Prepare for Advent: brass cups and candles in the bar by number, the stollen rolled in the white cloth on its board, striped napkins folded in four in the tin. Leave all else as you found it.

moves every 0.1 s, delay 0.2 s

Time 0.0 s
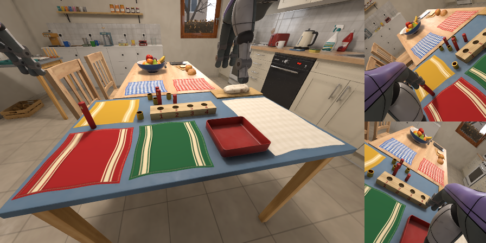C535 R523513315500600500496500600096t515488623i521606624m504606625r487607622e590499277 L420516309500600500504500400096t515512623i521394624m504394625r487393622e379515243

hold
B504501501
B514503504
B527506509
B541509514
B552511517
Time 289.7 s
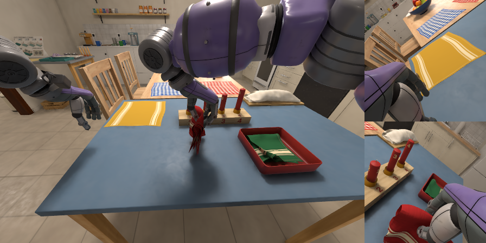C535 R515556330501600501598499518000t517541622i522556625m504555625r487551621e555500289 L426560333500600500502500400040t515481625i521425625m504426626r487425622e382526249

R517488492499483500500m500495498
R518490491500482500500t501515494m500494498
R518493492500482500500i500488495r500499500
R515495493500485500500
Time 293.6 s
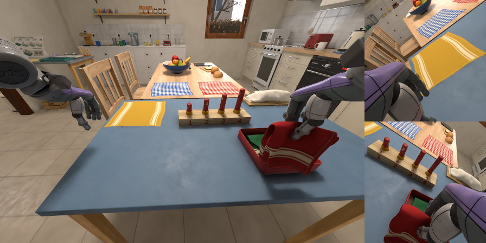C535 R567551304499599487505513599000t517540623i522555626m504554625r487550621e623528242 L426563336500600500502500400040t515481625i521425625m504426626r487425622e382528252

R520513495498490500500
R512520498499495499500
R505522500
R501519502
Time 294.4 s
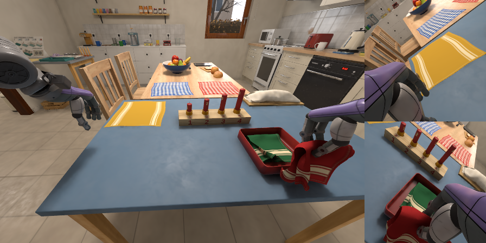C535 R578561302503598483487517598000t517540623i522555626m504554625r487550621e626534233 L426563336500600500502500400040t515481625i521425625m504426626r487425622e382528252

R499505519
R499506519
R499506519
R499507519
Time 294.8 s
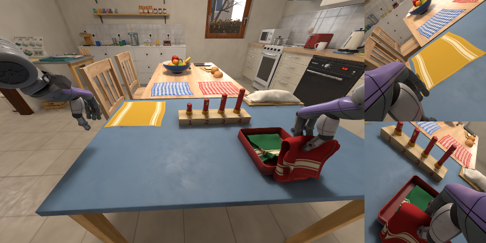C535 R577563310502598483487518598000t517540623i522555626m504554625r487550621e624533239 L426563336500600500502500400040t515481625i521425625m504426626r487425622e382528252

R499508518
R499509518
R499509518
R499510518
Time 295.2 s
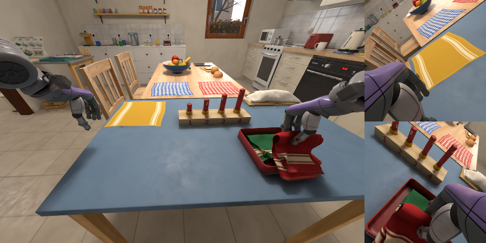C535 R577566317503598482488518598000t517540623i522555626m504554625r487550621e623533244 L426563336500600500502500400040t515481625i521425625m504426626r487425622e382528252

R500510517
R499510517
R499509517
R499509517500501500500
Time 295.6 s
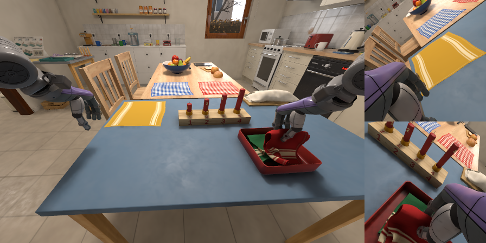C535 R577571324503598482488518598000t517540623i522555626m504554625r487550621e621533249 L426563336500600500502500400040t515481625i521425625m504426626r487425622e382528252

R500508515
R499506512
R499505510
R499504507
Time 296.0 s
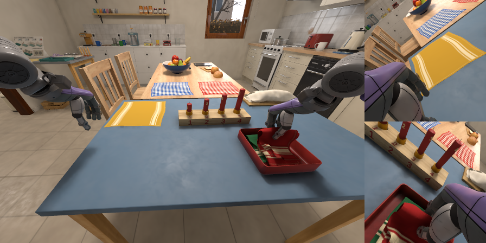C535 R577574331502598482489518598000t517540623i522555626m504554625r487550621e619533254 L426563336500600500502500400040t515481625i521425625m504426626r487425622e382528252

R500502504501501500500
hold
hold
hold
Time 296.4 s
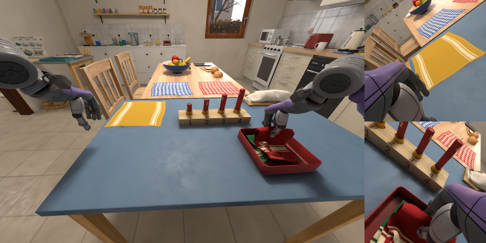C535 R576575334502598483489517598000t517540623i522555626m504554625r487550621e619534255 L426563336500600500502500400040t515481625i521425625m504426626r487425622e382528251

Rt500512495i499491496m500497498r500502500
Rt499499499i499502499m500506500r500509501
Rt498484502i499515500m500512500r500520501
Rt498479502i499517500m500517500r500523501
Rt499481502i500516501m500514501r501515499
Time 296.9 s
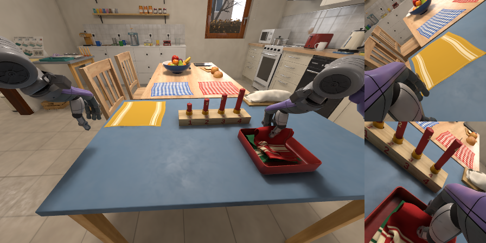C535 R576575334502599483489517598002t517540622i521556625m504557625r487555622e619534255 L426563336500600500502500400040t515481625i521425625m504426626r487425622e382528252

Rt500491500m500509500r500507499
Rt500497500i500503500r500502499
hold
hold
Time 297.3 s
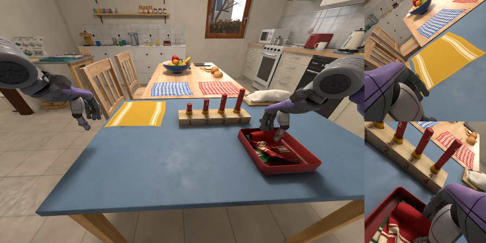C535 R576575334502599483489517598039t515520624i521574626m504574625r487574622e619534255 L426563336500600500502500400040t515481625i521425625m504426626r487425622e382528252

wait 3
R500500501
R500499503501500500500
R500497504502500501500
R500496504502500501500
R500495504502500500500
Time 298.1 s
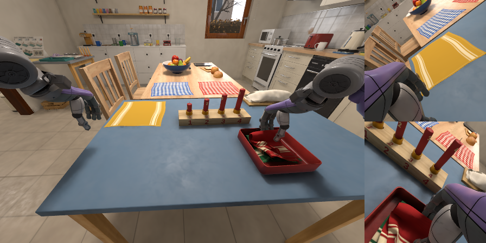C535 R576575334502599484489516598040t515519624i521574625m504574625r487575621e619534256 L426563336500600500502500400040t515481625i521425625m504426626r487425622e382528252

R500495505503500500500
R500495506503500500500
R500495505503500500500
R499496504
